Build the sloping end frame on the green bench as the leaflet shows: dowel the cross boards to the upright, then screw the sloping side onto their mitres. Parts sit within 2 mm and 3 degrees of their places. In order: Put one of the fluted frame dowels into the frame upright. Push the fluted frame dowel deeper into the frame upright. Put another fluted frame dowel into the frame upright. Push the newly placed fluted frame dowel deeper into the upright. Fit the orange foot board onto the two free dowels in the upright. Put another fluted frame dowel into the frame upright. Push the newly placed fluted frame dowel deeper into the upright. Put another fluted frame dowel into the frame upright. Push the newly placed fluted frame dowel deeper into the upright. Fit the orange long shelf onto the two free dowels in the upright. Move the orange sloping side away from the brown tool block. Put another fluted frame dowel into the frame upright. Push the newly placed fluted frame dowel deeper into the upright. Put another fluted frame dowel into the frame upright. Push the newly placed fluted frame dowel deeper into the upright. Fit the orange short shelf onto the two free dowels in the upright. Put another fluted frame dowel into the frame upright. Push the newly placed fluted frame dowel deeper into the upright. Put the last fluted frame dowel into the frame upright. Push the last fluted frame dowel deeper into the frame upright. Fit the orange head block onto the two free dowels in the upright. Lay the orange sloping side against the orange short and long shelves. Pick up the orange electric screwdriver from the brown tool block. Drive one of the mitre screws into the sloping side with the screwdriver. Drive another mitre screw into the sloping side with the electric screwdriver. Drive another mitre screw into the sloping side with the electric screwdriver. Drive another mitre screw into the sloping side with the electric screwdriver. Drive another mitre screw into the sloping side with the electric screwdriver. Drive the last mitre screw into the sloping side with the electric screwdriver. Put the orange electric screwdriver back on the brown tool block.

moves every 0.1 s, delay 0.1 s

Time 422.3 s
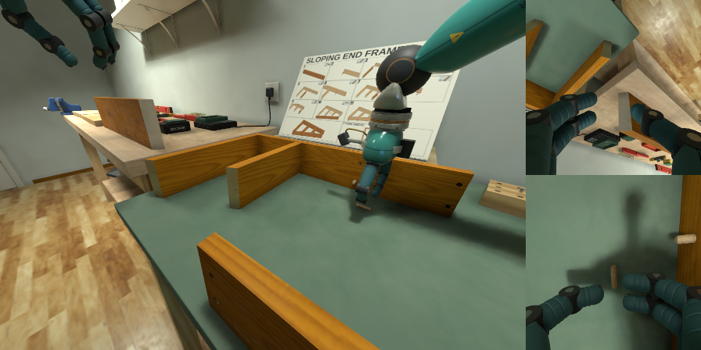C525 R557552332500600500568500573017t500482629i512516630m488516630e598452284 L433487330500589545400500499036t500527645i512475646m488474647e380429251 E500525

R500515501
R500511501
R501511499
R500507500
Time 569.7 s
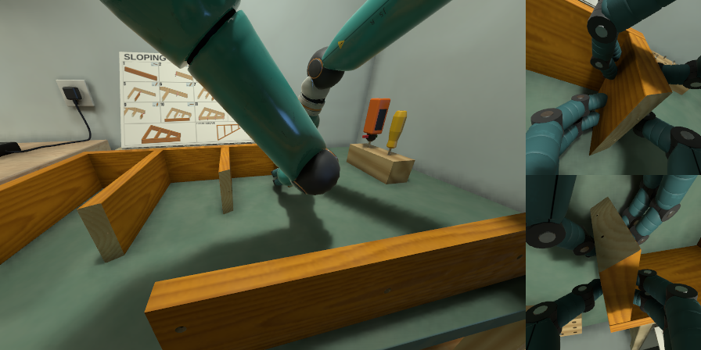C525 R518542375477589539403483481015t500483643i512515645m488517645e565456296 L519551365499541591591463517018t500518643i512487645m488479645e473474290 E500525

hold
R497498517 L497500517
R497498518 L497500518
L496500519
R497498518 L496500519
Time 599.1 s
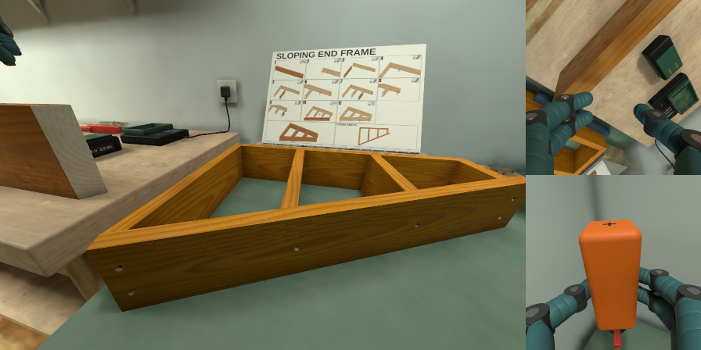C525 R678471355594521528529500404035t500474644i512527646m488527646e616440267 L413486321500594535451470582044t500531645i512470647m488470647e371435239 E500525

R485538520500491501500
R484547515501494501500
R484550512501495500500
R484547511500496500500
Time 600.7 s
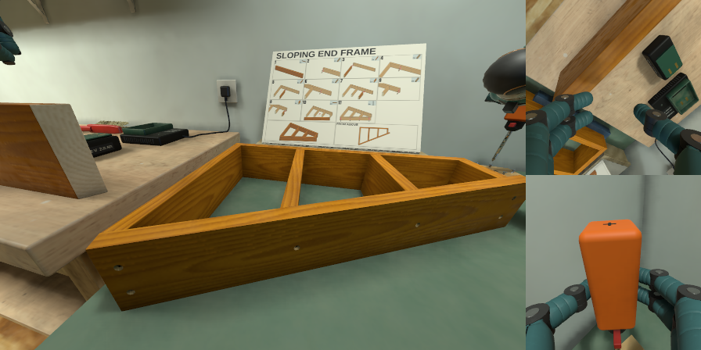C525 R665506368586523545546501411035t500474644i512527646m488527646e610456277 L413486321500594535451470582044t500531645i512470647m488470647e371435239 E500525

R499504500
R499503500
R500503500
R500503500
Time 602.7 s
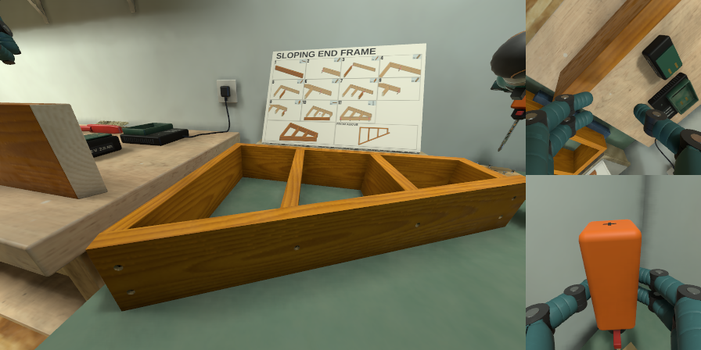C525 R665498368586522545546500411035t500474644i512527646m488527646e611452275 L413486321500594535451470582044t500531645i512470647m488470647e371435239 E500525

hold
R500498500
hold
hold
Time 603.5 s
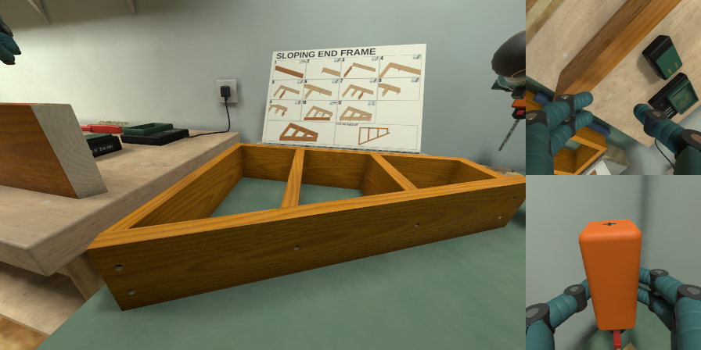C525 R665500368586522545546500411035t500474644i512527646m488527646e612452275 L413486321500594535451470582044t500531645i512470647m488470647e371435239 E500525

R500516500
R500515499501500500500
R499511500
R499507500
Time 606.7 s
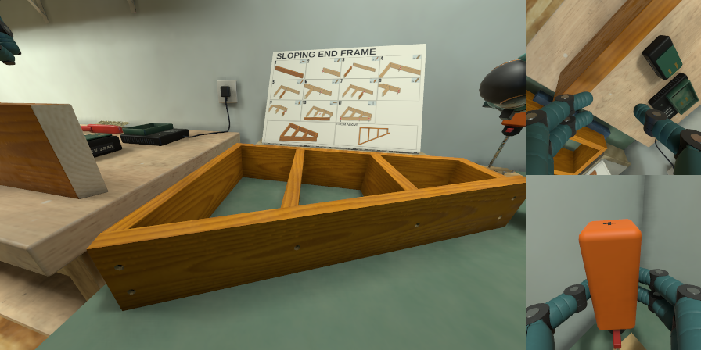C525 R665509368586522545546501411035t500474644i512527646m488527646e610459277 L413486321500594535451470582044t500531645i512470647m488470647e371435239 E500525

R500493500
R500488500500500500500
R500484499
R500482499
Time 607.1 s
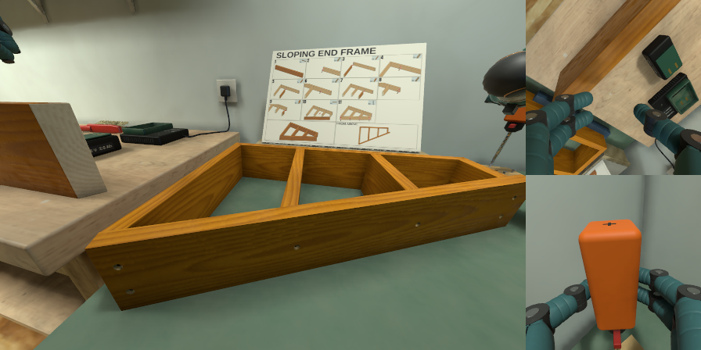C525 R665506368586522545546501411035t500474644i512527646m488527646e610456277 L413485321500594535451470582044t500531645i512470647m488470647e371435239 E500525

R500481500
R500480500
R500483500
R499487500
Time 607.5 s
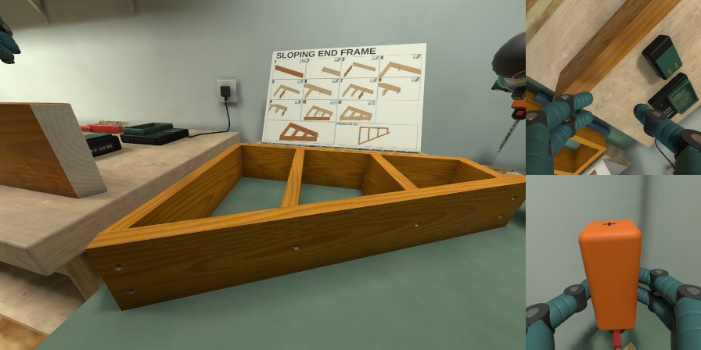C525 R665498368586522545546501411035t500474644i512527646m488527646e612452275 L413485321500594535451470582044t500531645i512470647m488470647e371435239 E500525

R499493500
hold
hold
R499490493
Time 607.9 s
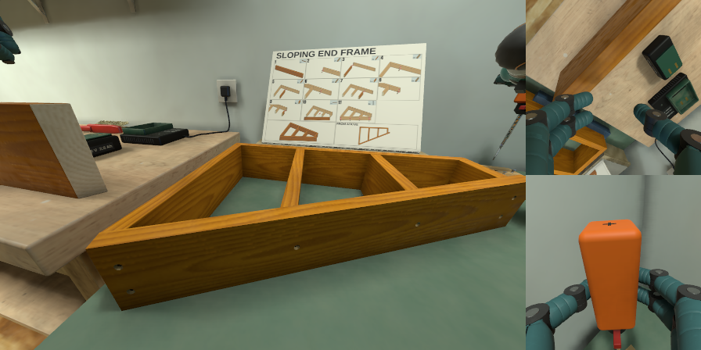C525 R665496368586522545546501411035t500474644i512527646m488527646e612450274 L413485321500594535451470582044t500531645i512470647m488470647e371435239 E500525

R497480485
R494470476
R492466472501502501500
R492471472502506504500e510478477
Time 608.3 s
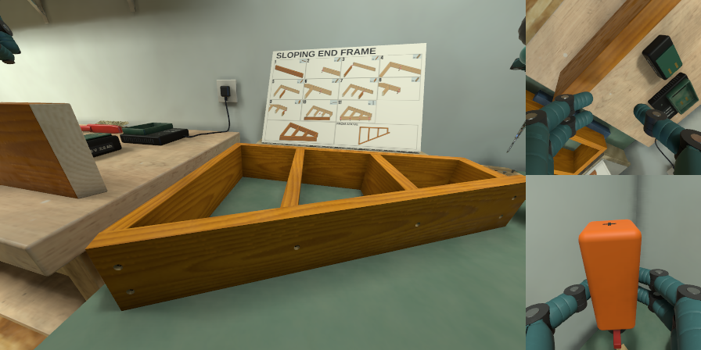C525 R663486361586522545546501411035t500474644i512527646m488527646e616444268 L413485321500594535451470582044t500531645i512470647m488470647e371435239 E500525

R491483474503511508500
R489496476505516512500
R488506479507520515500
R489508480508522516500
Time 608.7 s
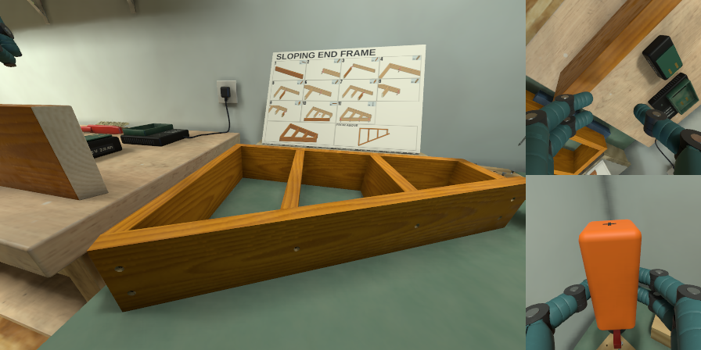C525 R659482350590532531529512405035t500474644i512527646m488527646e619438261 L413486321500594535451470582044t500531645i512470647m488470647e371435239 E500525

R489509479507522516500
R489510478507522516500
R490510478507522516500
R490510479507522516500
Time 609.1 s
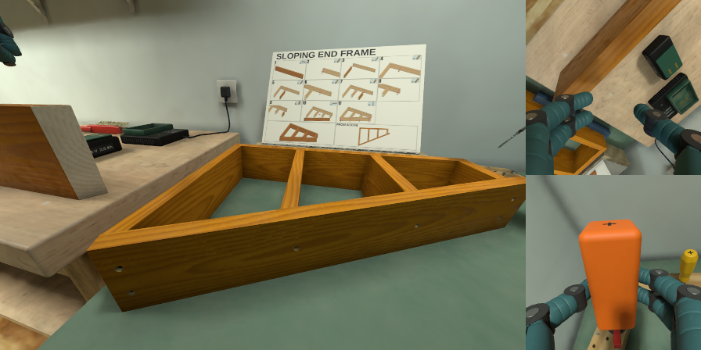C525 R655486340586551507492526404035t500474644i512527646m488527646e617438264 L413486321500594535451470582044t500531645i512470647m488470647e371435239 E500525

R490509479508522516500
R490509479508522516500
R491509478507522516500
R491509478507522516500
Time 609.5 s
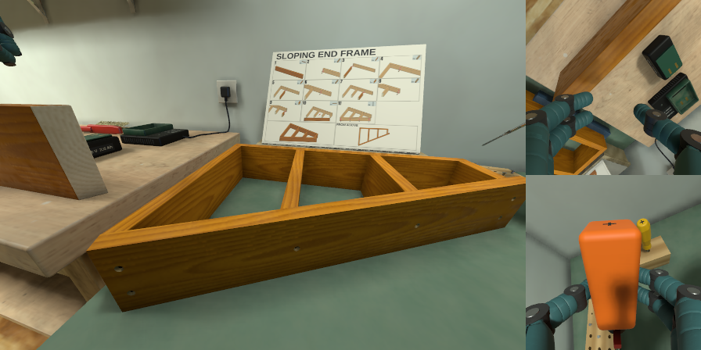C525 R650491330570570488455530416035t500474644i512527646m488527646e618439264 L413486321500594535451470582044t500531645i512470647m488470647e371435239 E500525

R492509477507521516500e509500489
R491510474507519516500e513498481
R489512469507518516500
R487513463508515517500
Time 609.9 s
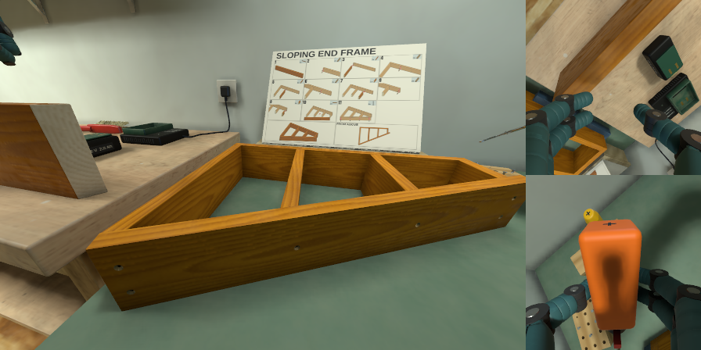C525 R646496319546586478426524437035t500474644i512527646m488527646e622439259 L413486321500594535451470582044t500531645i512470647m488470647e371435239 E500525

R487517457508512518500
R486517453509510519500
R485518452509510519500
R485519452509510518500
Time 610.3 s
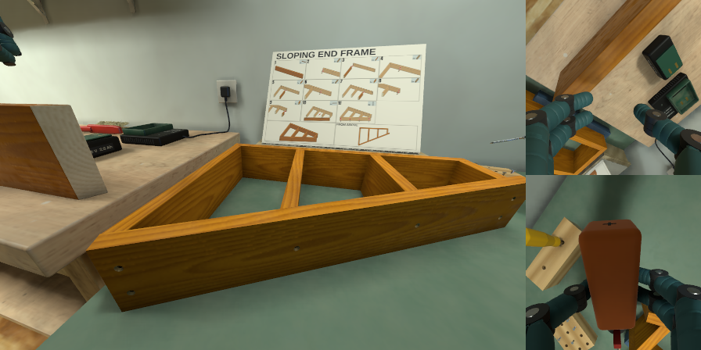C525 R639503301518597484412509454035t500474644i512527646m488527646e632441239 L413486321500594535451470582044t500531645i512470647m488470647e371435239 E500525

R485519452508509518500
R485519452508509519500e506516435
R485520452509509519500e501519435
R485524455508508517500e496519438
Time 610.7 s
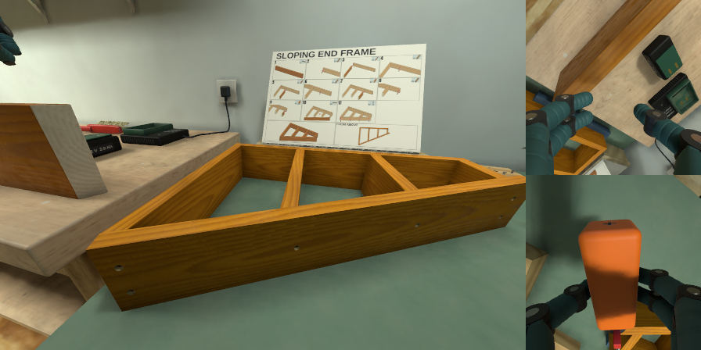C525 R632512280491599496406490467035t500474644i512526646m488527646e638446212 L413486321500594535451470582044t500531645i512470647m488470647e371435239 E500525

R487527458507507515500e491517444
R488534461506507513500e488514453
R488536466505506511500e487503463
R489535473504504509500e490492478
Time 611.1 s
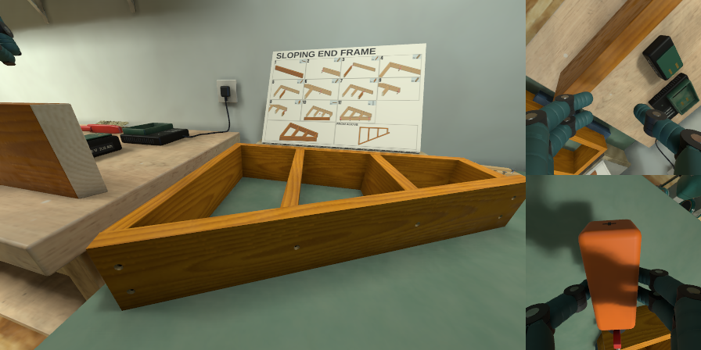C525 R626525263470595509407473476035t500474644i512526646m488527646e634453188 L413486321500594535451470582044t500531645i512470647m488470647e371435239 E500525

R491533481503503507500e495488492
R493526496502502504500e501488508
R494520509501502502500e506490521
R495513514e507493523
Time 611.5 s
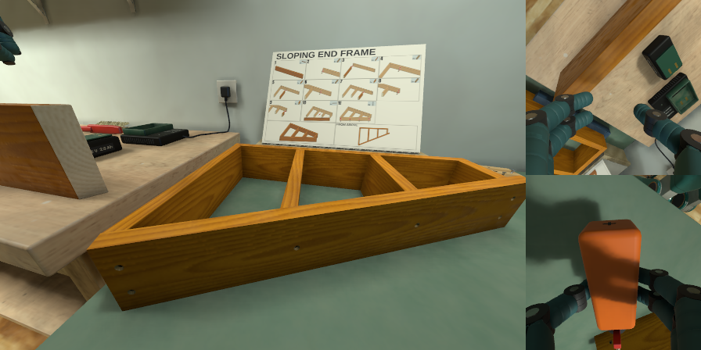C525 R622538258463592514408466479035t500474644i512526646m488527646e632449184 L413486321500594535451470582044t500531645i512470647m488470647e371435239 E500525

R497507513e506495519
R498503507
hold
hold
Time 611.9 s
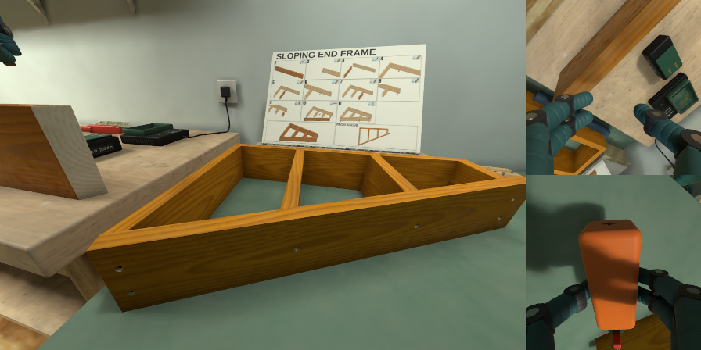C525 R620542262462592514408465479035t500474644i512526646m488527646e635447192 L413486321500594535451470582044t500531645i512470647m488470647e371435239 E500525

hold
R501498503500499500500
R500496506
R500497507
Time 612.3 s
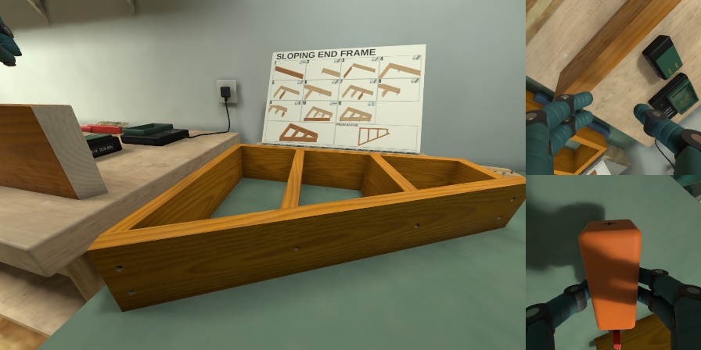C525 R621541263462592514409466479035t500474644i512526646m488527646e635447192 L413486321500594535451470582044t500531645i512470647m488470647e371435239 E500525

R499498505
R499499503
hold
hold
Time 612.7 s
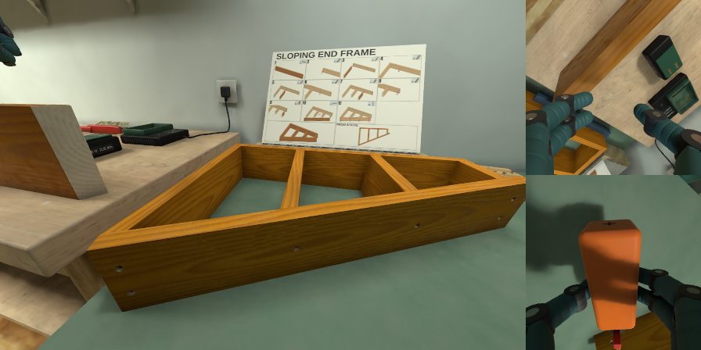C525 R620541265462592514409466478035t500474644i512526646m488527646e635447194 L413486321500594535451470582044t500531645i512470647m488470647e371435239 E500525

hold
R499499502499500500500
R498499504
R498499506499500499500
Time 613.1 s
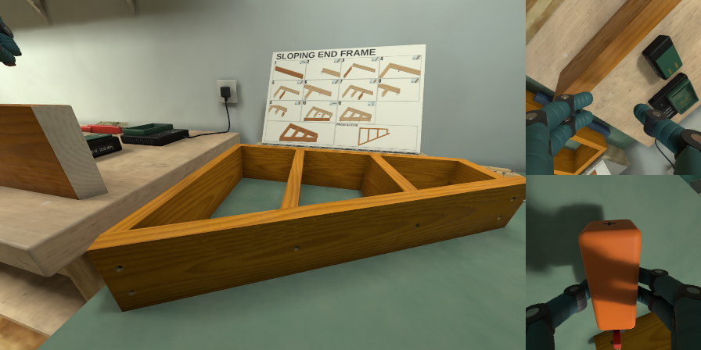C525 R620541265462592513409465479035t500474644i512526646m488527646e635447195 L413486321500594535451470582044t500531645i512470647m488470647e371435239 E500525

R499499506
R499499506
R499499506t500533486i500470488m500470487
hold
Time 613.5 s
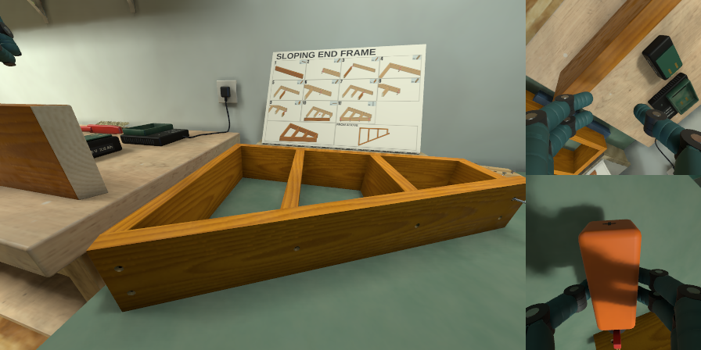C525 R619541268463592512408466479035t500474644i512526646m488527646e636447198 L413486321500594535451470582044t500531645i512470647m488470647e371435239 E500525

hold
hold
R499499503
R498499507
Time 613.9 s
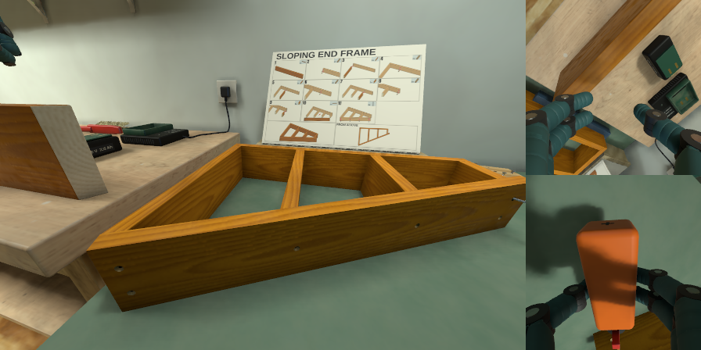C525 R619541269463592512408466479035t500473645i512525646m488526646e636447198 L413486321500594535451470582044t500531645i512470647m488470647e371435239 E500525

R498499509
R499499508
R499499506
R498499505
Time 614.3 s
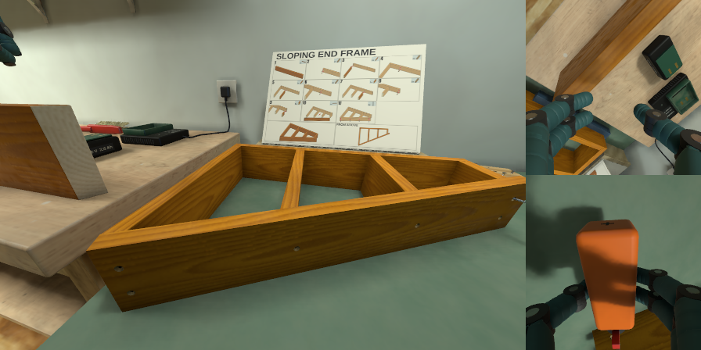C525 R619541272463592512408466479035t500473645i512525646m488526646e637447202 L413486321500594535451470582044t500531645i512470647m488470647e371435239 E500525

R499498504
R499498503
hold
R500499502
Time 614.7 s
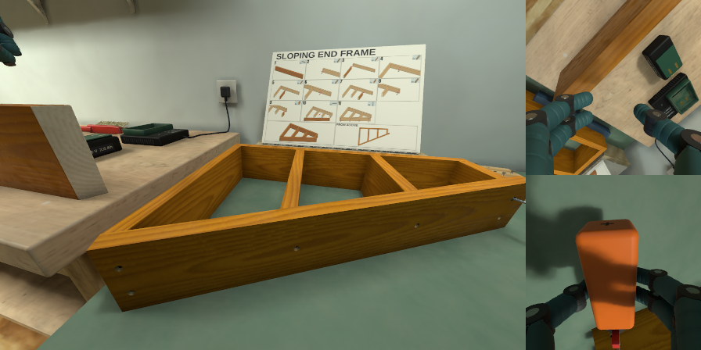C525 R618541273463592512408466479035t500473645i512525646m488526646e637447203 L413486321500594535451470582044t500531645i512470647m488470647e371435239 E500525

hold
hold
R499499502
R499500502
R499499503
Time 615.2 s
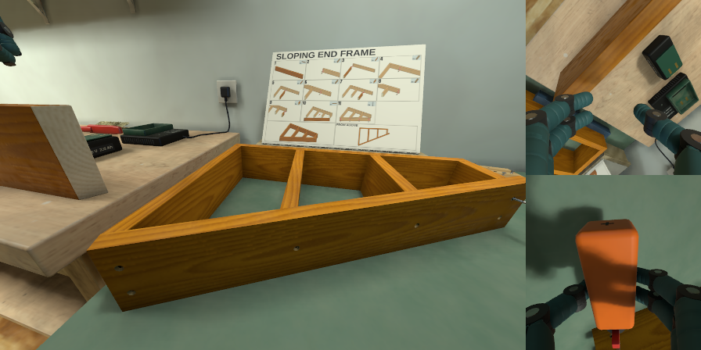C525 R618541273463592512408466479035t500473645i512525646m488526646e637447203 L413486321500594535451470582044t500531645i512470647m488470647e371435239 E500525

R499499505
hold
hold
hold
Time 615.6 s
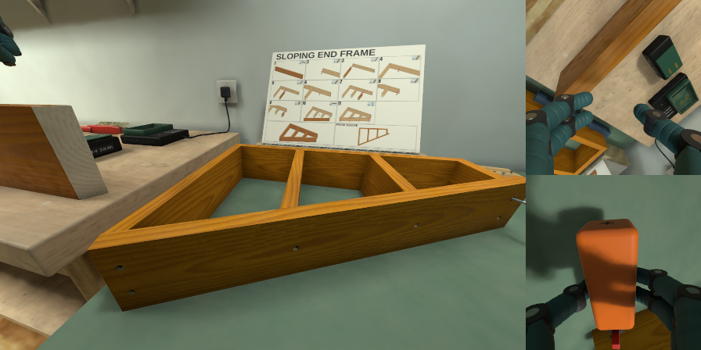C525 R618541273463592512408466479035t500473645i512525646m488526646e637447204 L413486321500594535451470582044t500531645i512470647m488470647e371435239 E500525

hold
R499497506
R498497508
R498497510
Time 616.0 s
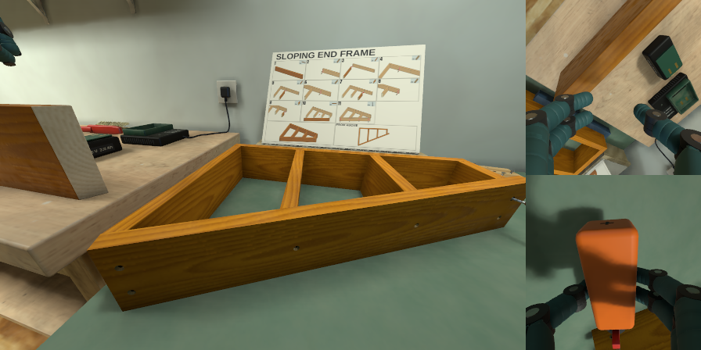C525 R618541273463592511408466479035t500473645i512525646m488526646e637447204 L413486321500594535451470582044t500531645i512470647m488470647e371435239 E500525

R498497511t500535484i500472489m500472489
R498497511t500536483i500473490m500472490
R498497511
R498497512
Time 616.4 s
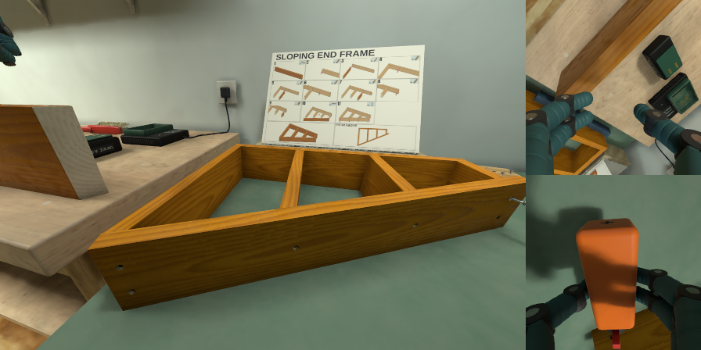C525 R618541274463592511408466479035t500473645i512525646m488526646e637447205 L413486321500594535451470582044t500531645i512470647m488470647e371435239 E500525

hold
hold
hold
R498497511502500501500
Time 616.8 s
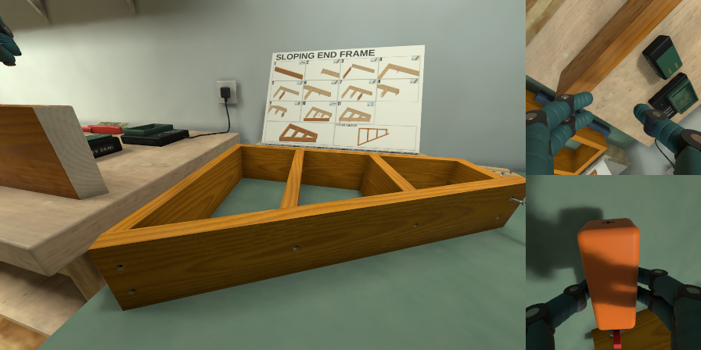C525 R618541274463592511408466479035t500474645i512526646m488526646e637447206 L413486321500594535451469581044t500531645i512470647m488470647e371435239 E500525

hold
hold
hold
hold
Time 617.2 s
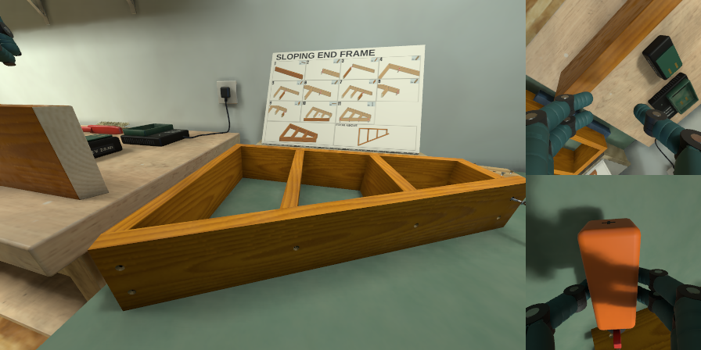C525 R618541275463592511408466479035t500474645i512526646m488526646e637447206 L413486321500594535451470582044t500531645i512470647m488470647e371435239 E500525

R497497511
hold
R497497512
hold
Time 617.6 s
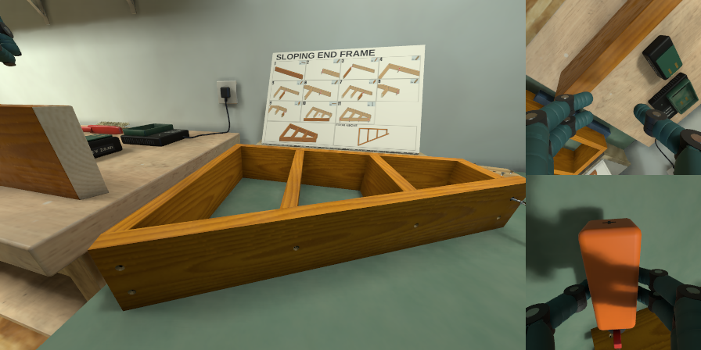C525 R618541275463592511408466479035t500474645i512526646m488527646e637447206 L413486321500594535451470582044t500531645i512470647m488470647e371435239 E500525

R497497513
hold
R497497513
R497496514
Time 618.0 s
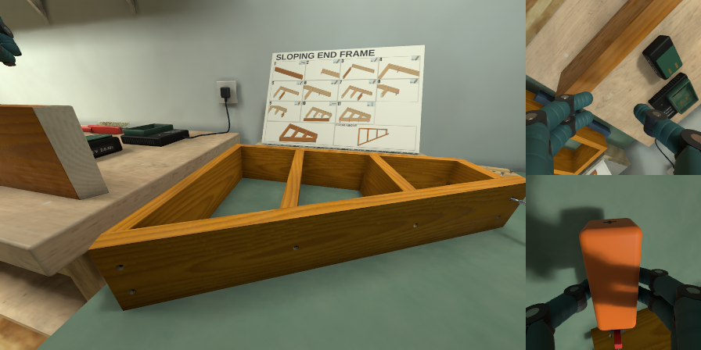C525 R617541275463592510408466479035t500474644i512526646m488527646e637447207 L413486321500594535451469581044t500531645i512470647m488470647e371435240 E500525

hold
R497496514
hold
R497497514
